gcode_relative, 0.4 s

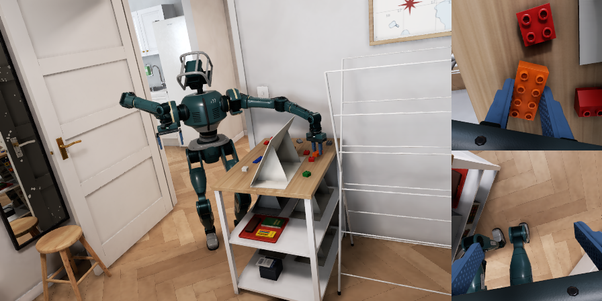R 410 -255 997, 0 0 -100, 0 -100 0, 110. L 510 571 788, 1 0 -100, -88 -48 -1, 30. Base. Camera 2237 -215 1531, -94 13 -33, 20 97 -17

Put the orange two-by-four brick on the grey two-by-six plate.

T2 G91 G1 X2.2 Y14.7 Z80.6 A-0.7 B-5.8 C-2.1 S0.0
